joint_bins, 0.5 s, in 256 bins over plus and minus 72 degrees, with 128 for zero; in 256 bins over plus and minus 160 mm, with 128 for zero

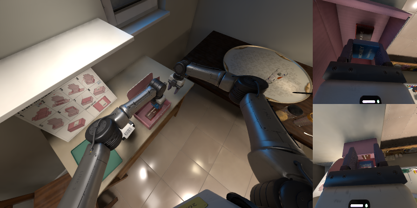R joints 73 44 -88 72 99 -77 -93, 586 -298 891, -14 27 -95, -88 -47 0, 44. L joints 68 -13 -85 52 68 -86 3, 535 -157 873, -2 1 -100, -88 -47 1, 56. Torso joints 359. Base. Head -22 61. Camera 220 -25 1490, 44 -18 -88, -37 -93 0

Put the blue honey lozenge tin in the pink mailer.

128 128 128 128 128 128 128 119 128 126 128 125 128 129 127 142 128 128 128 128 128 128
